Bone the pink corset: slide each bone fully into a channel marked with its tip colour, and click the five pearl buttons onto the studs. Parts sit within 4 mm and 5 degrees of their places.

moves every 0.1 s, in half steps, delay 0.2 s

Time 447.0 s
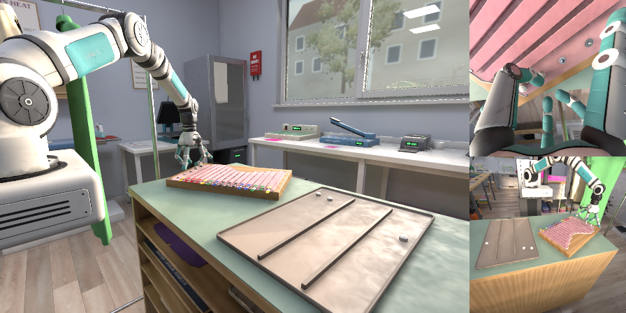C512 R450559500500600499408500538028t500477636i611464631m513517633r488517632l389464631e428450410

R587492444493500502500t500501498
R589496443493500502500
R591496443493502502500
R592496441493502502500
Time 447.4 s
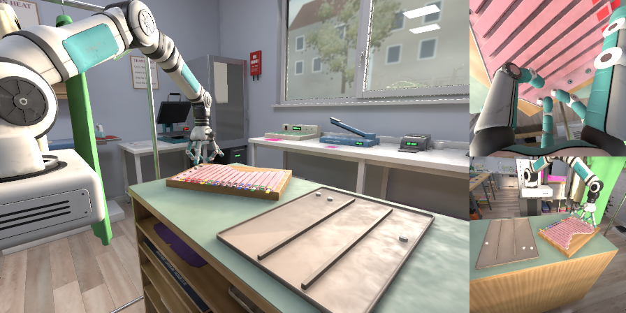C512 R467555489498600495408500539027t500478633i613463629m513517633r488517632l389464631e436448406

R590496441493502502500
R589496443493500502500
R589496443491500502500
R589496443491502502500
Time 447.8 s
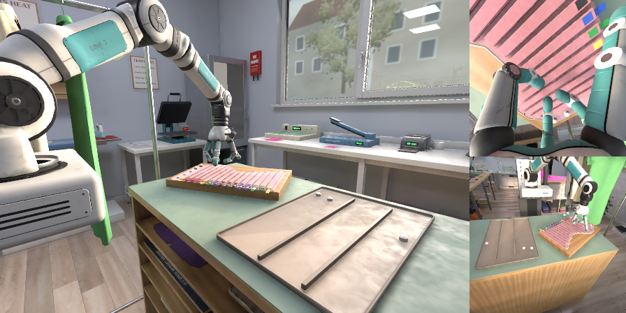C512 R486555477495599490408500540027t500478633i613463629m513517633r488517632l389464631e446449402

R589496443493502502500
R587496444493500502500
R575504451493500502500
R555516465
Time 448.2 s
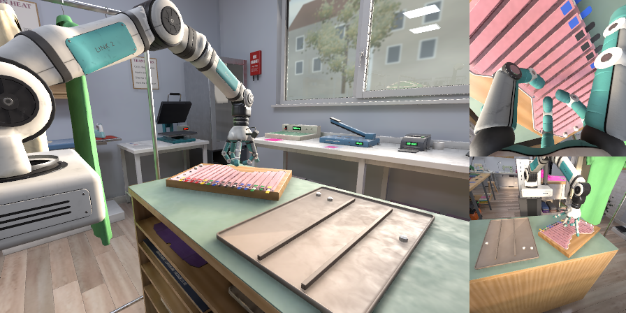C512 R505554466493599485409500541027t500478633i613463629m513517633r488517632l389464631e455453398

R531524477498500501500
R511526488498500499500
R501524496
R499524498
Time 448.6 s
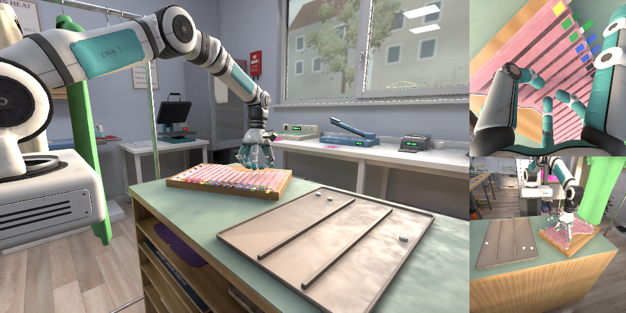C512 R515558459491598482409499541027t500478633i613463629m513517633r488517632l389464631e460458398

R501518498
hold
R499504496
Rl498499498
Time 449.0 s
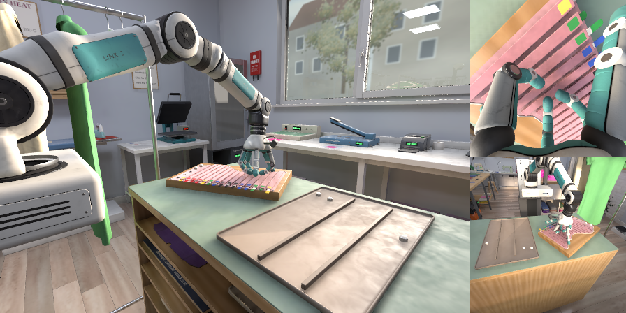C512 R515562459493598482409501541027t500478633i613463629m513517633r488517632l388464630e460459398

hold
Rl498499498
Rl498499498
Rl498499498
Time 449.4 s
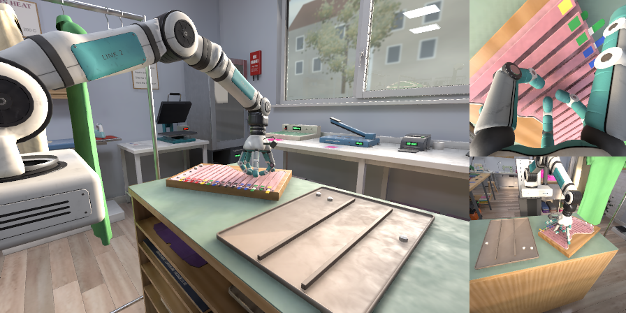C512 R516563459493598483409501541027t500478633i613463629m513517633r488517632l386463628e460459398

hold
Rl500500499
Rl501501500
R500488500t500497500m502503499r498503500l503501502
R500472500t500493500m504506499r496506500
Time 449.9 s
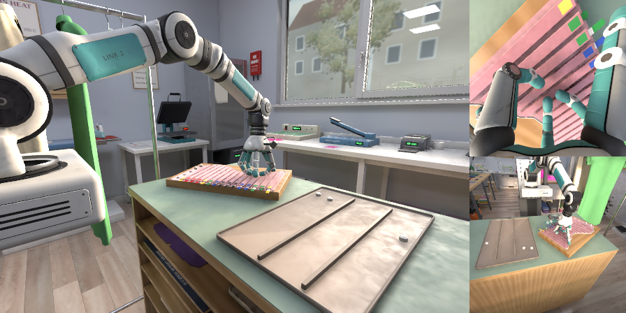C512 R515563459493598482409501541027t500478633i613463629m513517633r488517632l384462626e460459398

R507466514504500499500t500490500m506508500r494508500l502501502
R518474536509498496500t500490502m506508503r494508503l501501502
R528486553512498495500t500494502
R530494561514498495500m502503502l499500500
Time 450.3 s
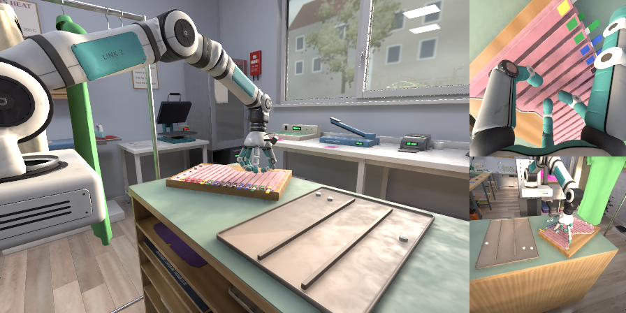C512 R517558462493599484409500541042t500470633i613463629m517523633r483523632l388464629e460460399

R530496561516498494500
R530496561516498494500
R528496553514498493500
R522498541512498495500
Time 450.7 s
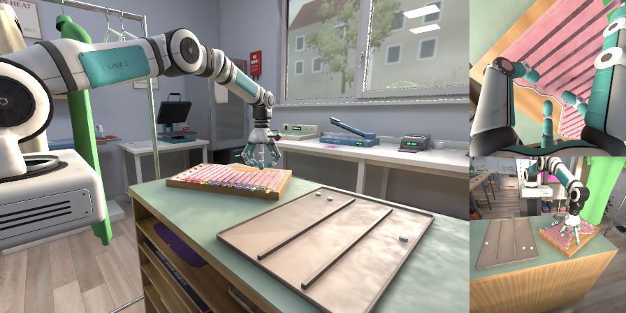C512 R523557475497600494408500539052t500466635i613463629m520527635r480527635l387464629e463472403

R514496526509500496500
R506496510
hold
hold
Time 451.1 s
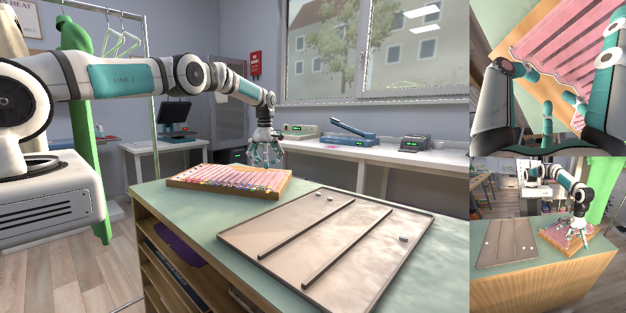C512 R527557484500600501408500538052t500466635i613463629m520527635r480527635l387464629e464480404

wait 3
R499498496
hold
hold
R499512496
R499524496
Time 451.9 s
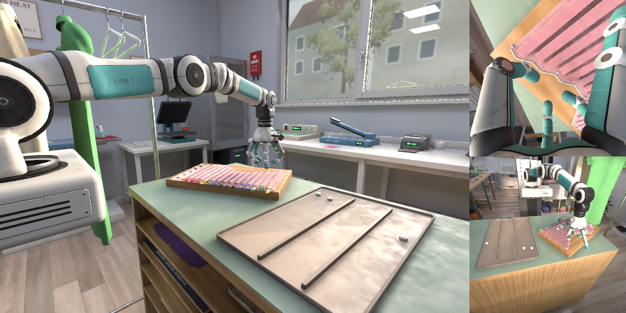C512 R527557484500600501408500539052t500466635i613463629m520527635r480527635l387464629e464480404

R499532496
R499528498498500499500
R497530497
R497528495
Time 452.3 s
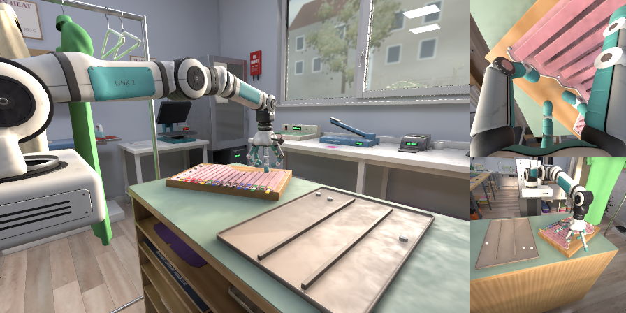C512 R528562484500600501408500539052t500466635i613463629m520527635r480527635l387464629e464484405

R498516493
R497506489
R497504487499500502500
R498504485m502501501
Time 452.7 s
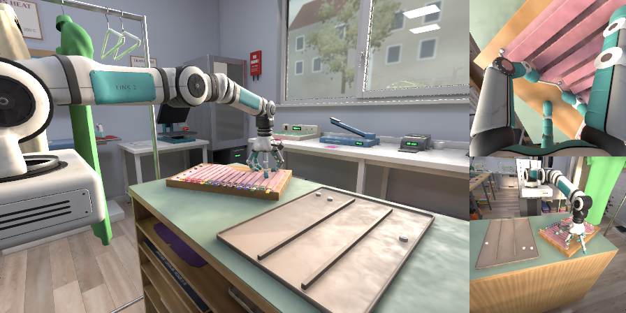C512 R527566484500600500408500539051t500466635i613463629m519527634r480527634l387464629e464485405

R496504483500502500500
R494504476m504501501
R493506471498504499500
R494508467498506501500t500498501m506501502
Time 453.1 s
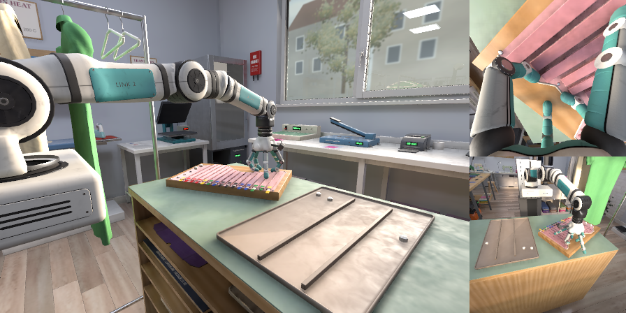C512 R527566483500600501408500539050t500468633i613463629m517527634r480527635l387464629e464480404

R493508465498508501500
R491508463498508501500t500497502m507501503
R491508463498508501500
R491508463498510501500m507501503
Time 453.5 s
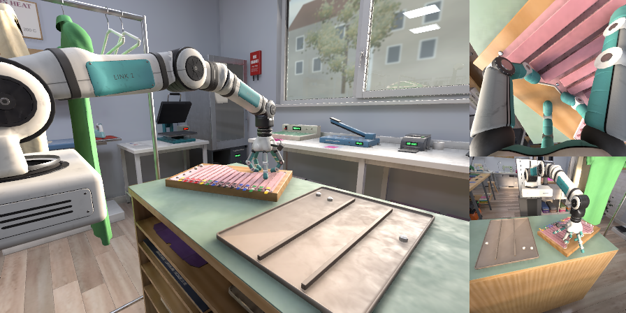C512 R527566480501600501409500541050t500468633i613463629m517527634r480528635l387464629e463473403

R492508461498510501500t500497501m508501503
R492510461499510502500
R492510461499510502500
R490510460498510501500t500497500m508502503
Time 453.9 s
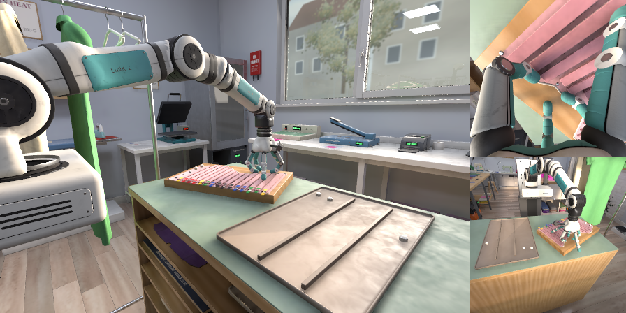C512 R526566476501600501411500545050t500467633i613463629m518527634r480528635l387464629e463468401

R490510460496510501500m509502503
R490510460496508501500
R489508462498508501500m509502504
R491508465498508501500m510502504
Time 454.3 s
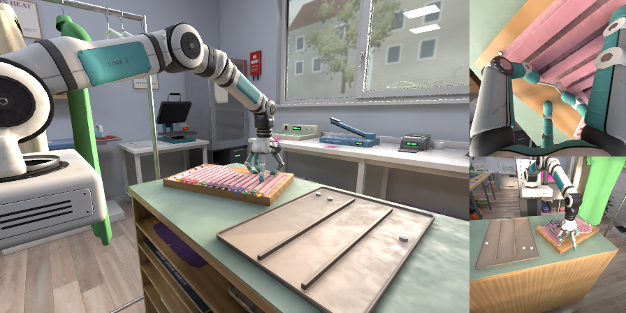C512 R525566472500600501413500550050t500467632i613463629m518527634r480528635l387464629e463463399

R490508466498508499500m510503504
R490510468498506499500
R490510468498506499500m510503504
R491510471m511503504
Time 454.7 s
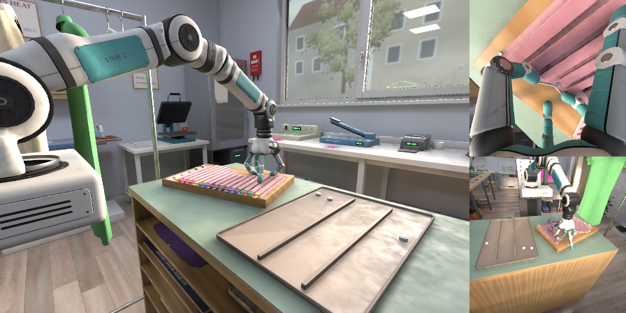C512 R524566468500600501416499554051t500467632i613463629m519527634r480528635l387464629e462459397

R492510475498504499500
R491510477498504499500m511504504
hold
Rm511504504
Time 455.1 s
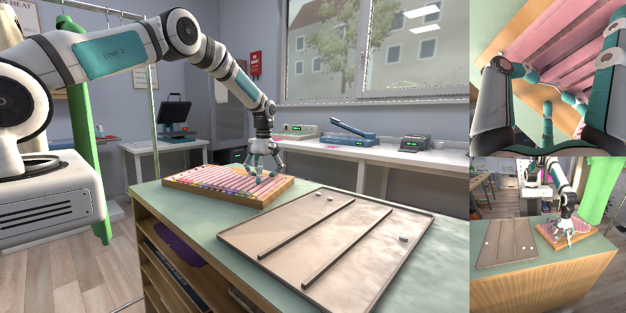C512 R524565466500600501417499556051t500467632i613463629m519526634r480528635l387464629e462458396

hold
Rt500498501m512505505
hold
R495510488498500499500
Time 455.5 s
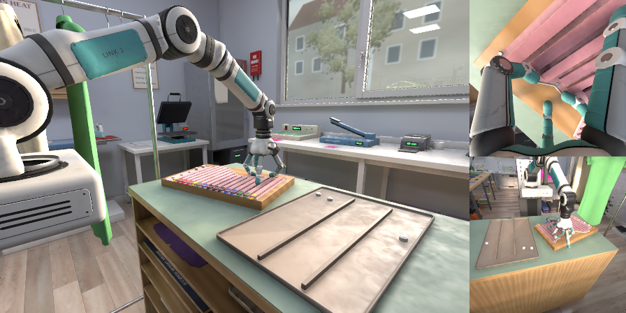C512 R523566465500600501417499556051t500467632i613463629m519526634r480528635l387464629e462457396

Rm513505505
Rt500499500m513506505
Rt500501500
R500508494t500501502
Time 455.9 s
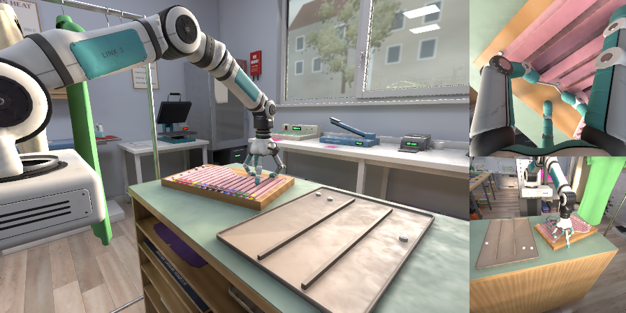C512 R523566464499600500418499557052t500465633i613463629m519526634r480528635l387464629e462458396

R501506498
R500500500
R499494498m509506504
R499482498
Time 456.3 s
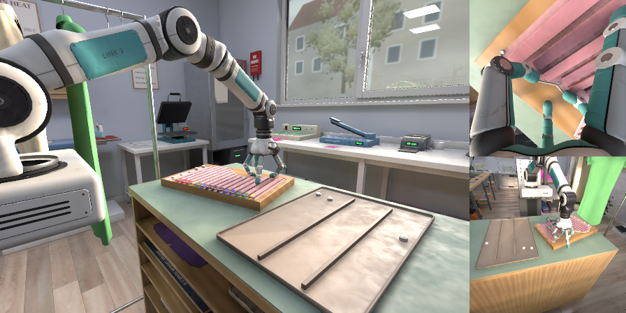C512 R524565465499600500418499557053t500466635i613463629m523527636r480528635l387464629e462458396

R497472497m506505502
R497462497m502502500
R499460498m492497497
R501474496m491496497
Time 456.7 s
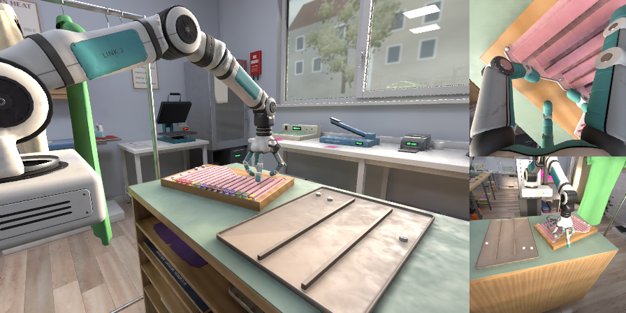C512 R524562465500600500418500557059t500466635i613463629m530532639r480528635l387464629e461456395

R501488496m493496497
Rt500499501
hold
Rm498499499r501499499
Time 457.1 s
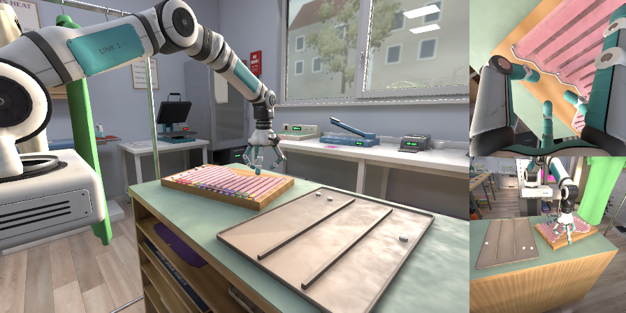C512 R524557465500600500417500557053t500466635i613463629m521528636r480528635l387464629e461454395

R510500486500496500500t500503497m497496497r503496497
R526502472500492500500t500507497m495493498r505494498
R545504454500486500500t500510497m494492498r506492498
R557506440500480500500t500509499m496495499r503495499
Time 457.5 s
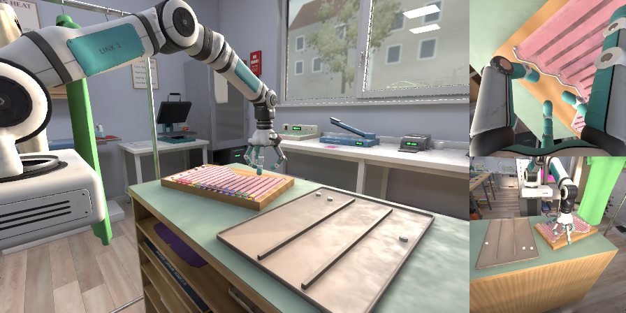C512 R526558462500600500416500554046t500468634i613463629m518525633r482524633l387464629e462454394

R565508432500476500500t500506500m497496500r503495500
R570508429500474500500t500493501i499500501m500499500r500499500
R572508428500474500500t500497499i498501502m498497499r502497499l502500501
R573508426500474500500t500503500i500501500m499498500r501499500l500499500
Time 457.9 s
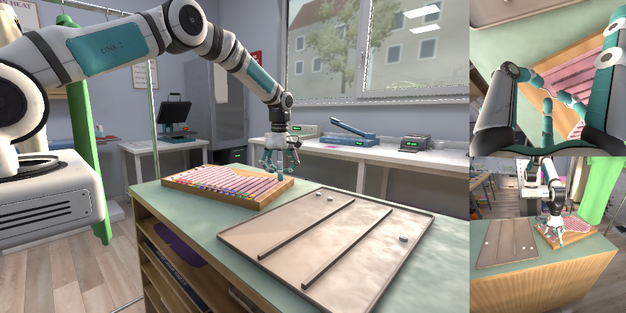C512 R540559449500600500408500539032t500476633i613463629m514519633r486519633l387464629e469456388

R571508425500476500500t500505499i500501500m499500500r501499500l501500500
R570508427501476498500i499500501l502501502
R568508431501476498500t500501499i497501503m499500499l503501503
R562508436500478500500i496501503m500499500r501499500l503501503
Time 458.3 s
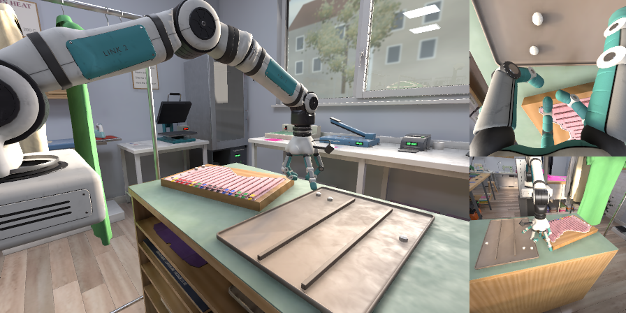C512 R555562434500600500402500522029t500477632i612464630m513518633r487518632l389464630e476461382

R548506450500482500500i498500501m500499500
R532504465500486500500l501500500
R518500480t500501501i505498496r500501500l496499496
R507500489
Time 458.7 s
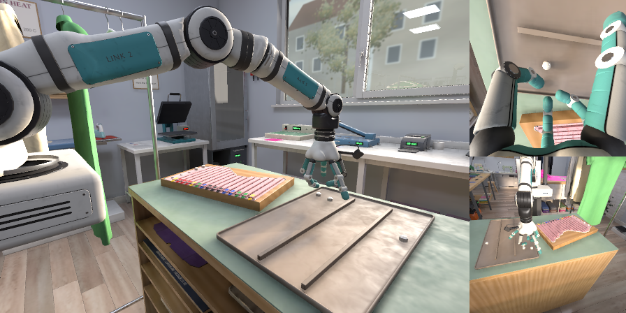C512 R566563424499600500400499508027t500477632i609464632m513517632r488517632l392465633e482467377

hold
hold
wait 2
R501498498
hold
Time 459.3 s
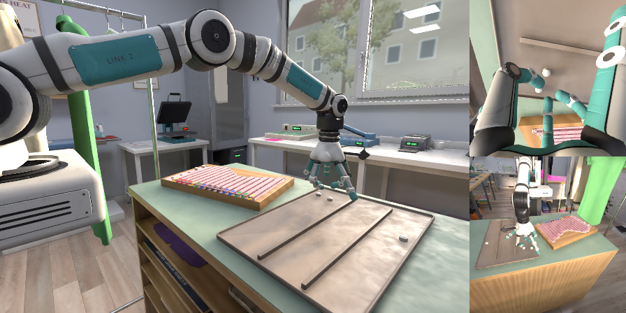C512 R567563422499600500400499507027t500478633i613463629m513517632r488518633l388464629e483467376

R499498498
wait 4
R498498499
R498498501
hold
hold
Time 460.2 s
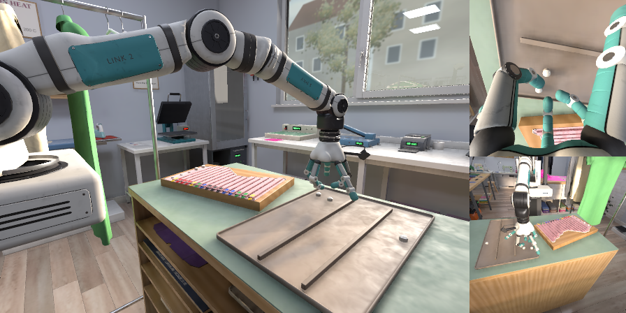C512 R567563423500600500400500507027t500478633i613463629m513517632r488518633l388464629e483468376

hold
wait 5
R506510493
R511524488
R514536487
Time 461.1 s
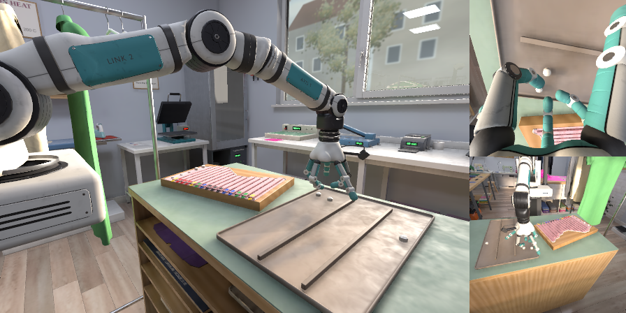C512 R568564423500600500400500507027t500478633i613463629m513517632r488518633l388464629e483469376

R511538490501500498500
R504534493
R501524496
R499512498
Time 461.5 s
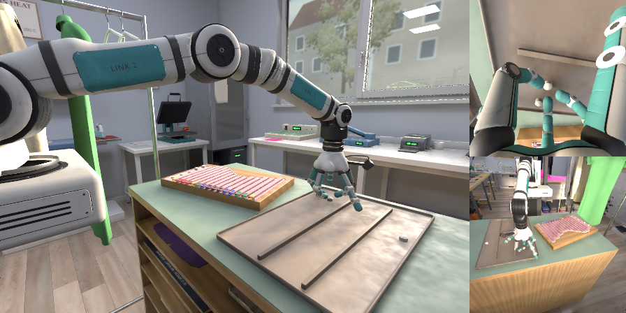C512 R570572421500600500400500507027t500478633i613463629m513517632r488518633l388464629e485474376

hold
hold
Rt500503500m498498500r501497500
Rt500505500m497496500r502496500
hold
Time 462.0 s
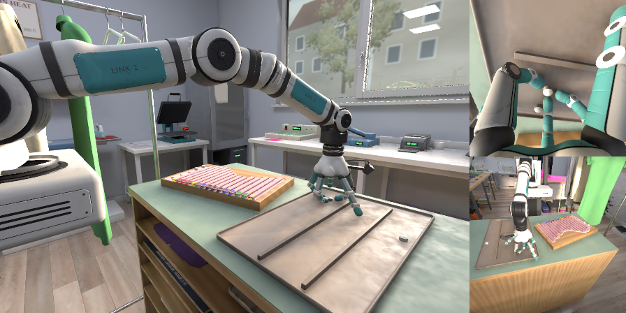C512 R570574421500600500400500507027t500479632i613463629m513517632r488517632l388464629e485475376

Rt500505500m497496500r503496500
Rt500505500m497496500r503496500
Rm497496500
Rt500500501m499498500r503496500
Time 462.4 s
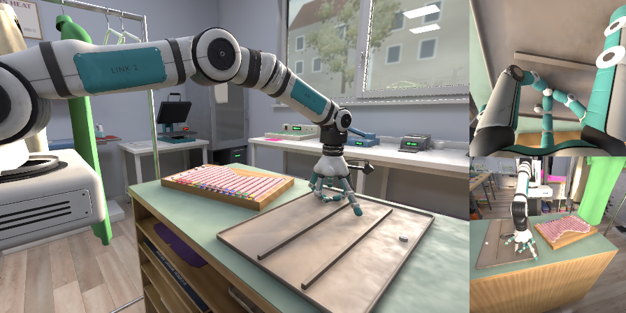C512 R570574421500600500400500507015t500485632i613463629m509513632r491513632l388464629e485475376

Rt500501499i499501501m499499499r501499499
Rt500503498i496501503m499498498r501499498l503501503
Ri494502505l505502504
Ri494502505m498498498r501498498l506502505
Ri494502505l506502505
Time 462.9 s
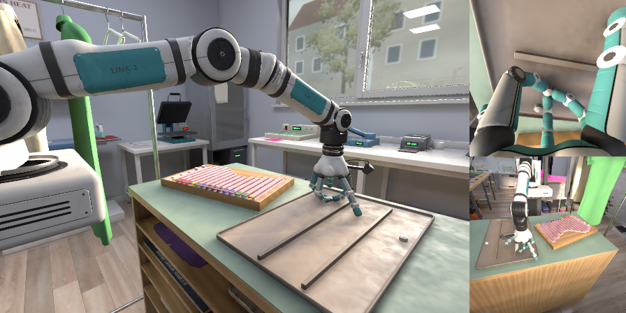C512 R570574421500600500400500507013t500486632i609464632m509512632r491512632l390464631e485475376

Ri494502505l505501504
Ri494502505r502498499l505501504
Rl506502504
R499492498
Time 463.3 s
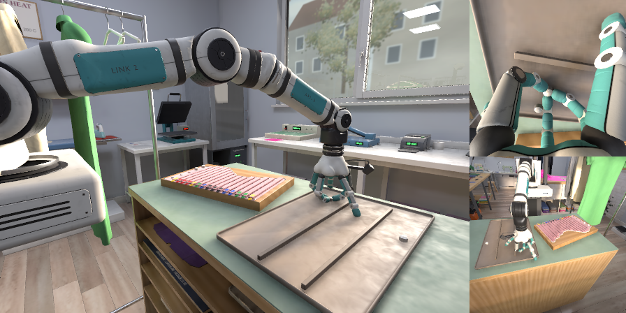C512 R570574421500600500400500507013t500486632i607465634m508512632r491512632l394465635e485475376

R499476498t500503498l506502504
R494458498
R489440501
R479438509500502500500i498501501l503501503
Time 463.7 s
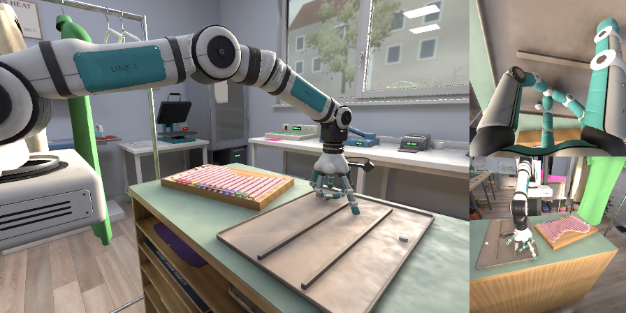C512 R570570421500600500400500507013t500487632i602467638m508512632r491512632l399467638e485472376

R464448518500504500500
R447466528500506500500
R430480538500510500500i497501502m499497499l501500500
R414492544500512500500l499500499
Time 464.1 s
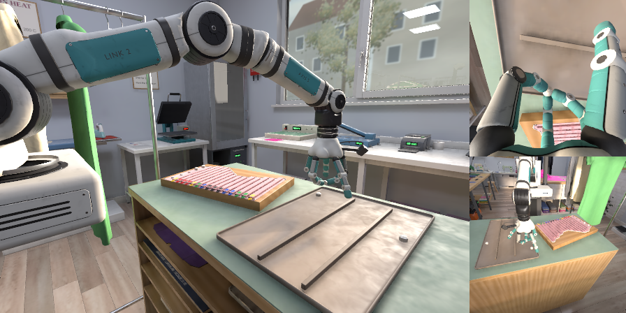C512 R563559424501600500400501510013t500487632i600468639m508512632r491512632l401468641e479461377

R403494549501512498500
R398494552501512498500l501500500
R396494551500512500500
R398496552498512499500
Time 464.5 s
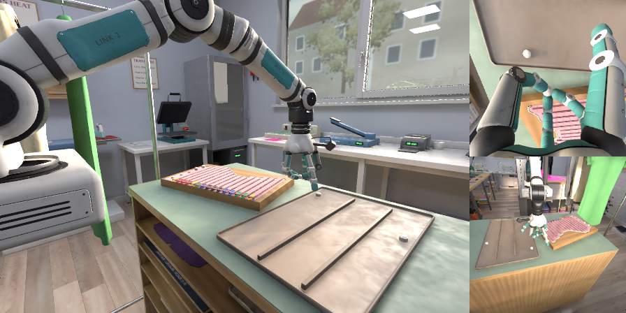C512 R544558435502600500402502519013t500487632i597468641m509512633r492512632l401468640e469449381

R398496552498512499500
R397494554500512500500
R398494552500514500500
R398496552501514498500
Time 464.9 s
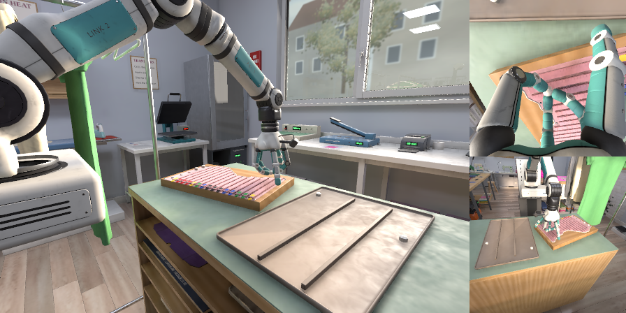C512 R522557447503600499404503528013t500487632i597468641m509512633r492512632l403468641e458441386

R398496552501512498500
R398494552500512500500
R398494552500512500500
R398496552500512500500
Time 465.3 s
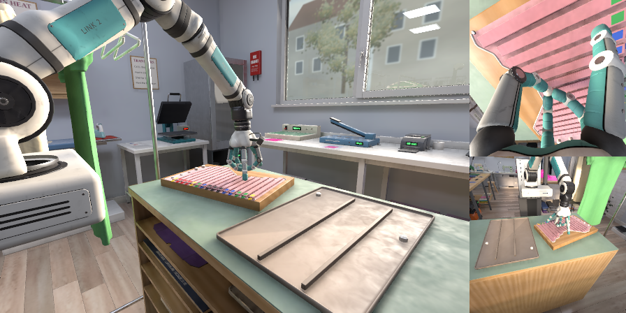C512 R500557458504600498407505537013t500487632i597468641m509512633r492512632l403468641e448437390

R398496552500514500500
R398496552500514500500
R398494552500512500500
R400494551500512500500
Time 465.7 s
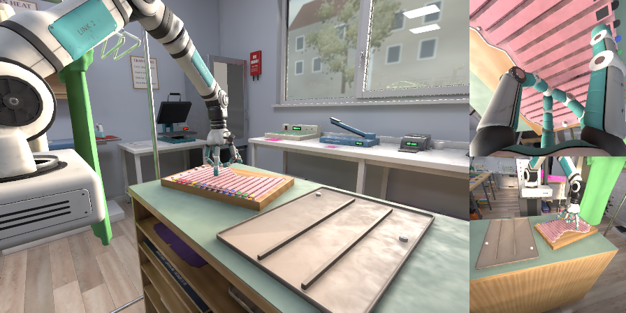C512 R478556470505600497411506546013t500487632i597468641m509512633r492512632l403468641e438437395

R403494549501512498500
R410496545501512498500
R424496538500510500500
R443498529499506502500
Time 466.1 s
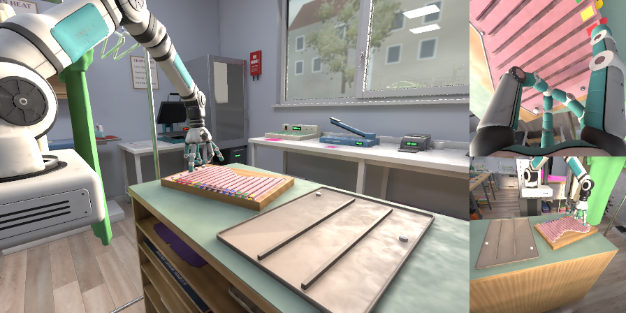C512 R457556481506600496416507554013t500487632i597468641m509512633r492512632l403468641e428438400

R462498517500504500500m497498498r501498499
R479496509
R489496503
R494498500
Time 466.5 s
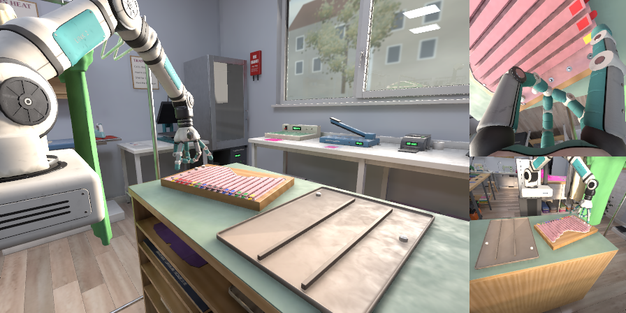C512 R448555486506600496418508557013t500487632i597468641m508512633r491512633l403468641e424440403

hold
hold
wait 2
Rm499497497
hold
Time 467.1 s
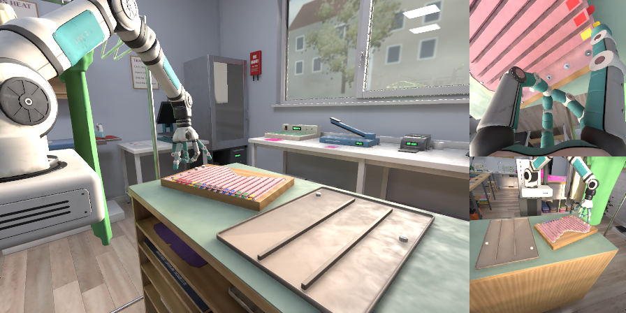C512 R448556486506600496418507557013t500487632i597468641m508512633r491512633l403468641e424440403

hold
hold
hold
hold
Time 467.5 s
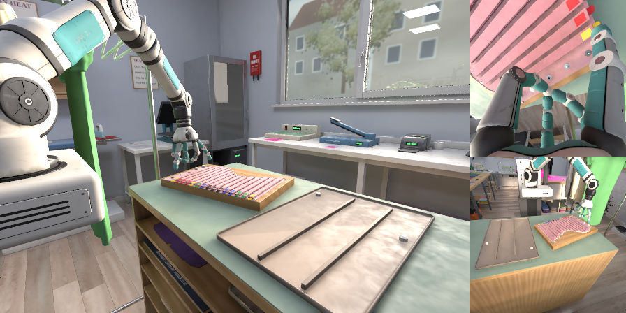C512 R448556486506600496418507557013t500487632i597468641m509512632r491512633l403468641e424440403

R501496496
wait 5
Rm499498499r502498498
hold
hold
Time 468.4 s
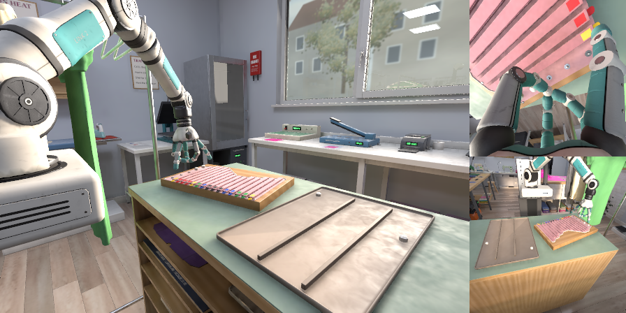C512 R448555486506600496418507557013t500487632i597468641m509512632r491512633l403468641e424440403

R499516498
R499532498t500502499i502499499m499498499r501498499l498500499
R499538496i503499498l497499498
R499530496t500501499i504499497m499499499l495499497
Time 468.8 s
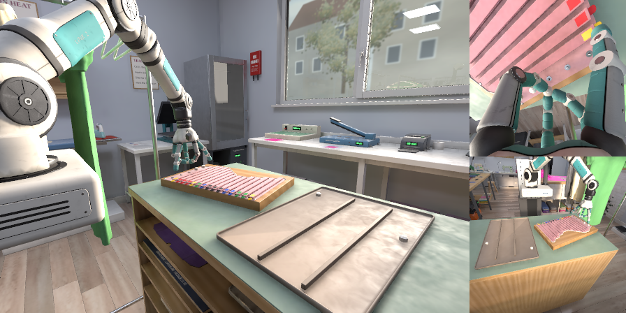C512 R448559486506600496418507557013t500487632i598468641m509512632r492512632l403468641e425442404

R499522496i504499497r501499499l495499497
R501514498i504499497l496499497
R501508498i504499497l496499498
R501506498l497499498
